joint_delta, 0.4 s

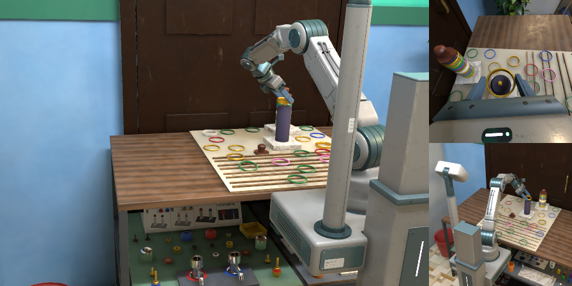R joints -16 42 -5 73 -45 73 -72, 690 -19 205, 14 -70 -71, -98 -18 -1, 65. Torso joints 444. Base. Camera -997 682 599, 92 -23 -31, -23 -97 3

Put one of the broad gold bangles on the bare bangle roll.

R501506499504498491506494 B500500500
